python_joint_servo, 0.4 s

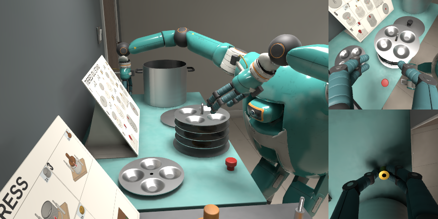R joints 130 107 -126 67 -67 78 -77, 407 -673 903, -1 0 -100, -56 -83 1, 15, tips 0 -17 146, 12 15 147, -12 16 147. L joints 109 84 -52 134 -69 57 -91, 387 56 1073, 20 -65 -74, -98 -17 -11, 64, tips 0 41 146, 12 -39 146, -12 -40 147. Torso joints 402. Base. Camera 893 644 1356, -44 -82 -36, -88 48 -2
right.servo_j([2.266, 1.868, -2.198, 1.163, -1.168, 1.366, -1.351])
right.gripper.move(0.015)
right.move_thumb(0.000, -0.017, 0.146)
right.move_index(0.012, 0.015, 0.147)
right.move_middle(-0.012, 0.016, 0.147)
left.servo_j([1.894, 1.460, -0.904, 2.339, -1.202, 1.002, -1.589])
left.gripper.move(0.064)
left.move_thumb(0.000, 0.041, 0.146)
left.move_index(0.012, -0.039, 0.146)
left.move_middle(-0.012, -0.040, 0.147)
torso.move(0.402)
base.move(0.000, 0.000, 0.000)

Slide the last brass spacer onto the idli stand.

right.servo_j([2.315, 1.880, -2.134, 1.168, -1.224, 1.464, -1.326])
right.gripper.move(0.000)
right.move_thumb(0.000, -0.011, 0.143)
right.move_index(0.012, 0.010, 0.146)
right.move_middle(-0.012, 0.012, 0.145)
left.servo_j([1.893, 1.461, -0.904, 2.339, -1.201, 1.002, -1.590])
left.move_thumb(0.000, 0.042, 0.146)
left.move_index(0.012, -0.040, 0.146)
